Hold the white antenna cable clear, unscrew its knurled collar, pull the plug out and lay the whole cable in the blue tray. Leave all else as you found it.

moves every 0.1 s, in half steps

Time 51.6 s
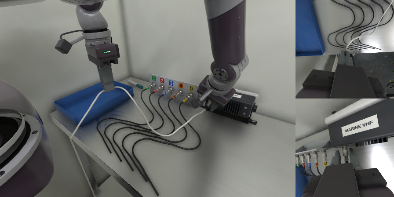C530 R552580374503581558569540440030e517472321 L468548358500600500558500418004e427436345

R494494501556498567500
R494492501559498566500
R496492502559500566500
R496490502561500567500
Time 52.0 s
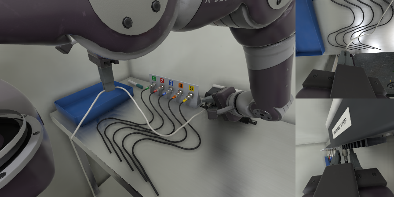C530 R551579374474551582542583462030e529494309 L468548358500600500558500418004e427436345

R497490501562500566500
R497492498549500550470
R495494497526502525500
hold
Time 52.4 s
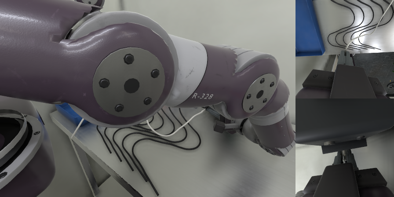C530 R551578374462512592509599491017e527522303 L468549358500600500558500418004e427436345

hold
hold
hold
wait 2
R498496499496500492500
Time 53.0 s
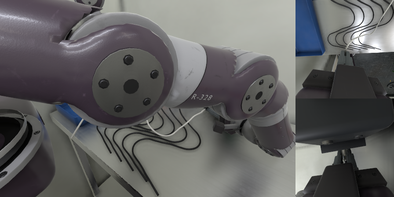C530 R551578374463511592508599491017e527522303 L468549358500600500558500418004e427436345

R500498500477500470500
R500502500456502446500
R500502500445500434500e488344533 Le502504501
R501502498444498433500
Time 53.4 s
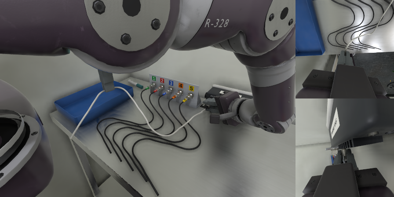C530 R551579374470540587533590470017e529498308 L468548358500600500558500418004e427437345

R501500498442498429500
R502500497443498430500
R501498498447498435500
R502498497446498437500
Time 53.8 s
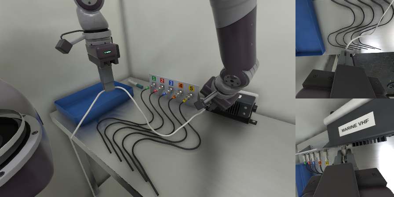C530 R552580373505583555569537438017e517475318 L468549358500600500558500418004e427437345

R502496497444498436500
R502496497445498434500
R501496498447498435500
R501494498446498437500
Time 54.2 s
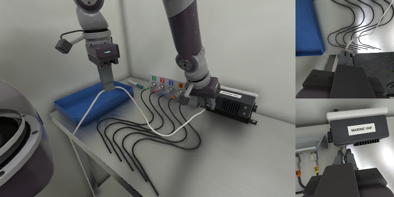C530 R553580372547586519572474436017e501472331 L468549358500600500558500418004e427437345

R501494498444498436500
R501492498450498442500
R497492501470500465500
hold
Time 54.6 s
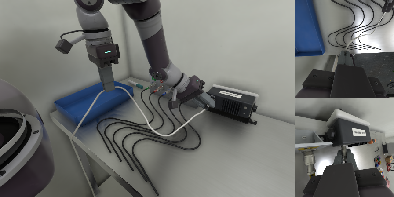C530 R554580371576565493554431452017e491484343 L468549358500600500558500418004e427437345

hold
hold
R496494502498498499513
hold
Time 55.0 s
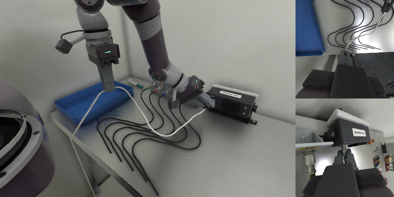C530 R554580371577564492554430453017e491484343 L468548358500600500558500418004e427436345

R496496502
R497500498500500500500
R499500497502500501500
R498500499520500521500
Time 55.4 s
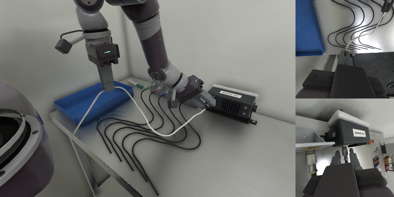C530 R554579372577564493554430453030e491484343 L468549358500600500558500418004e427437345

R497502501541500547500
R494500501554500563500
R494498501558500568500
R493498503558500568500
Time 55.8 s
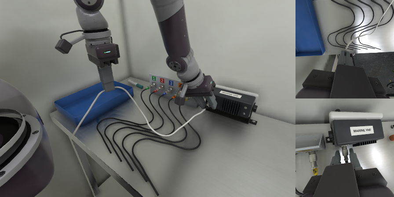C530 R553580372547586519573474436030e501473331 L468549358500600500558500418004e427437345

R493496503558498568500
R493496503560498569500e584514436 Le503502502
R492496502559498569500
R491496499560498569500
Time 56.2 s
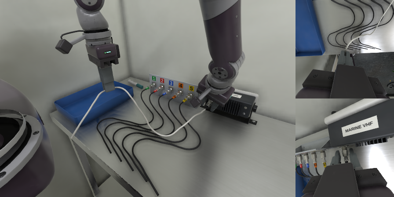C530 R552580374505583555570537438030e516475319 L468549358500600500558500418004e427437345

R494492501561500567500
R494492501559500566500
R494492501559500566500
R494492501561500567500
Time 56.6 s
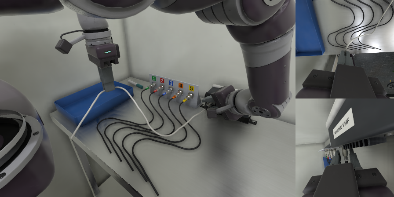C530 R551579374473548583539585464030e528497308 L468548358500600500558500418004e427436345

R496492499560500565470
R493494496543500544500
R493496496521500519500
hold
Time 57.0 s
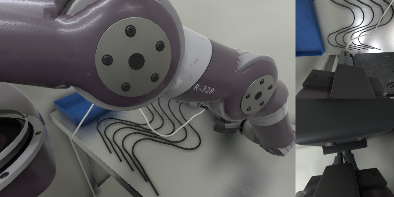C530 R551578374463512592510599491017e527523303 L469549358500600500558500418004e427436345

R495496497501500498500
R496498499483500479500
R497500498460502452500
R497502498446500437500
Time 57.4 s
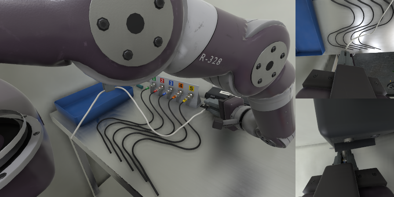C530 R551579374467530590525594478017e529509305 L468548358500600500558500418004e427436345

R498502496444498436500
R498502496444498436500
R499500494444498436500
R499500494444498436500
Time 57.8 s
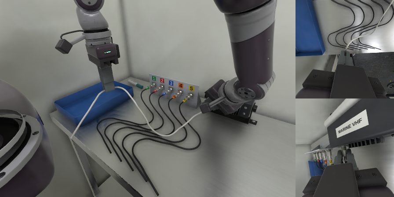C530 R552580374493574566562555444017e521480315 L468549358500600500558500418004e427437345

R499498494446498437500
R499498494444498436500
R499498494444498436500
R499496494444498436500
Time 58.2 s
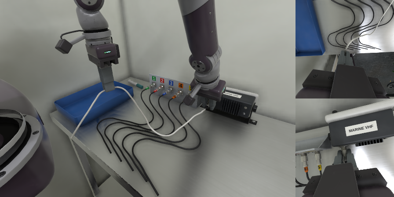C530 R553580373534589531575494434017e505471327 L468549358500600500558500418004e427436345

R497496493445500439500
R497494493445500439500
R497494493447500440500
R494494494463500458500
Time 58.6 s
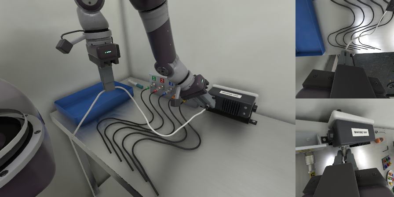C530 R554580372572569497558437448017e492481340 L468549358500600500558500418004e427436345

R493494496485500483500
hold
hold
hold
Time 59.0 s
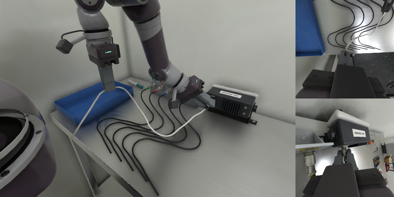C530 R554580372577563493553430453017e490484342 L468549358500600500558500418004e427436345

R492496497500500500513
R494496498
hold
hold
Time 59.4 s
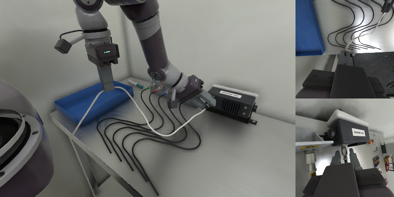C530 R553579371577563493553430453030e490484342 L468548358500600500558500418004e427436345

R499502502512500515500
R499502502534500540500e537444470 Le502504501
R496500502550500558500
R494500501557500565500
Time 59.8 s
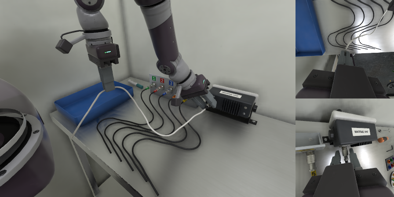C530 R553580372565576503564448443030e496476336 L468549358500600500558500418004e427437345

R494498501558498568500
R493498503560498569500
R492496504561498567500
R493496503558498568500
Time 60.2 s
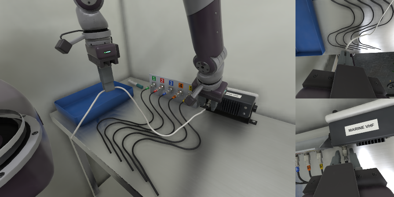C530 R552580373524589539575509434030e511471323 L468548358500600500558500418004e427437345

R494494501558498568500
R493494500559500569500
R493492500561500567500
R494492501561500567500
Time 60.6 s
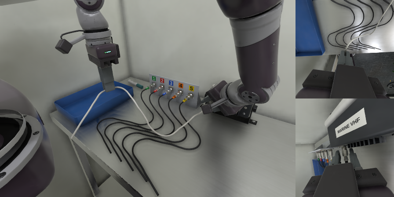C530 R551579374481562576551572454030e526487311 L468548358500600500558500418004e427437345

R494492501561500567500
R496492499561500567500
R495492497547500551470
R492494494526500525500
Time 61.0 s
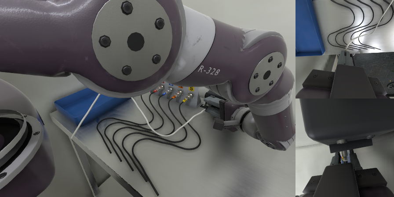C530 R551578374463516592512598487022e528519304 L468549358500600500558500418004e427437345

hold
R494496498503500502500
R496498499490500486500
R496500499468500459500
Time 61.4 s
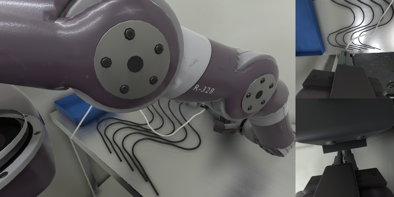C530 R551578374464515592513599488017e528519303 L468548358500600500558500418004e427436345

R497502498451500440500
R497502498444500436500
R498502496444498436500
R498502496444498436500
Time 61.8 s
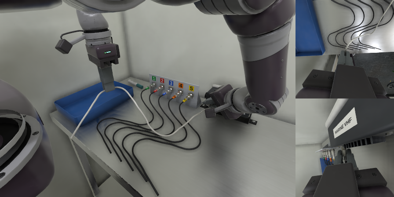C530 R551579374479557579548576457017e525487311 L468549358500600500558500418004e427437345

R498500496446498437500
R498500496446498437500
R499500497446498437500
R501498496444498436500
